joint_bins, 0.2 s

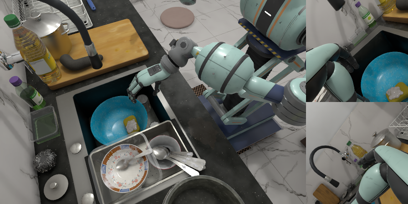R joints 21 54 12 133 -118 53 -77, 506 -259 439, 46 89 -6, 89 -46 1, 96, tips 15 -12 123, 21 106 124, 4 106 125, -13 107 122. L joints 99 27 -92 94 49 -72 66, 671 67 266, 25 7 -97, -96 13 -24, 67, tips 15 -5 124, 21 -87 125, 4 -88 125, -12 -88 121. Torso joints 256. Camera 783 458 836, -19 -51 -84, -91 41 -5

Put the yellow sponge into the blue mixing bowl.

128 128 128 128 128 128 128 255 128 128 128 128 128 128 128 128 128 128 128 128 131 134 130 140 126 124 131 178 128 128 128 128 128 128 128 128 128 128 128 128 128
